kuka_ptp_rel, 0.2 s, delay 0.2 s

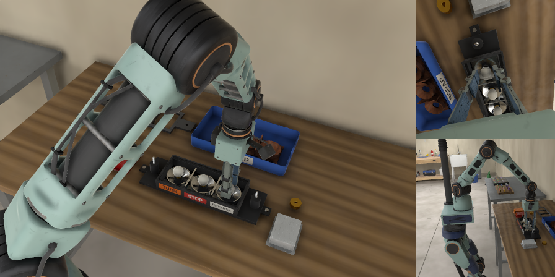R joints 43 38 30 107 -27 41 -87, 480 -156 917, 1 1 -100, -100 1 -1, 36. Torso joints 396. Base. Camera -139 -317 1660, 69 25 -68, 38 -93 4

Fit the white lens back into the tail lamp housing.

PTP_REL {A1 1.12, A2 -2.01, A3 1.26, A4 -0.13, A5 1.34, A6 2.04, A7 -1.12}
GRIP(36.6)
